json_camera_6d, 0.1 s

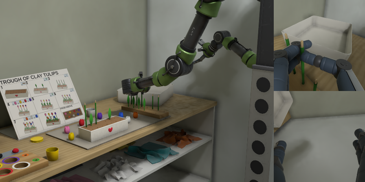R 354 -250 2226, -60 -7 80, -8 -99 -14, 126, tips 0 -75 146, 12 74 147, -12 74 147. L 31 -22 2116, 1 1 100, 100 -1 -1, 0, tips 0 -20 124, 12 -23 147, -12 -28 148. Base. Camera 611, 0 -97 -23
{"right": {"position": [0.354, -0.250, 2.226], "rotation": [-0.798, 0.148, -0.585, -0.079, -0.987, -0.142], "gripper": 0.126, "thumb": [0.000, -0.075, 0.146], "index": [0.012, 0.074, 0.147], "middle": [-0.012, 0.074, 0.147]}, "left": {"position": [0.031, -0.022, 2.116], "rotation": [-0.006, -1.000, 0.009, 1.000, -0.006, -0.012], "gripper": 0.000, "thumb": [0.000, -0.020, 0.124], "index": [0.012, -0.023, 0.147], "middle": [-0.012, -0.028, 0.148]}, "base": [0.000, 0.000, 0.000]}

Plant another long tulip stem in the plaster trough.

{"right": {"position": [0.354, -0.250, 2.226], "rotation": [-0.798, 0.147, -0.585, -0.078, -0.987, -0.141], "gripper": 0.126, "thumb": [0.000, -0.075, 0.146], "index": [0.012, 0.074, 0.147], "middle": [-0.012, 0.074, 0.147]}, "left": {"position": [0.031, -0.052, 2.108], "rotation": [-0.013, -1.000, 0.001, 1.000, -0.013, 0.013], "gripper": 0.000, "thumb": [0.000, -0.023, 0.122], "index": [0.012, -0.019, 0.147], "middle": [-0.012, -0.024, 0.148]}, "base": [0.000, 0.000, 0.000]}
